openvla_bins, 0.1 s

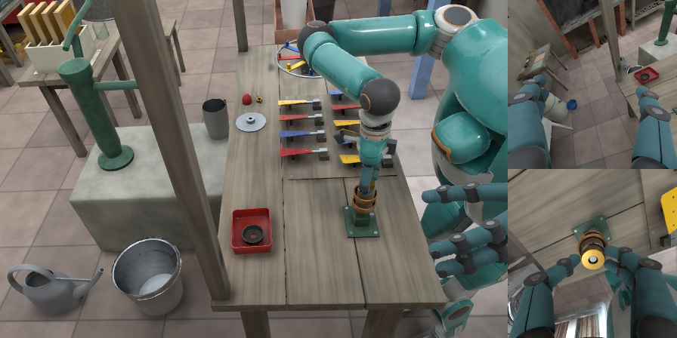R 260 29 902, 10 70 71, 38 -68 62, 35, tips 0 -26 146, 12 26 146, -12 25 147. L 218 63 460, -86 29 42, 30 -37 88, 126, tips 0 75 145, 12 -74 147, -12 -74 147. Camera 1657, -9 -70 -71

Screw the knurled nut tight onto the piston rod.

128 128 128 124 104 103 70 128 128 128 128 128 128 128 128 128 128 128 128 128 128 128 255 128 128 128 128 128 128 128 128 128
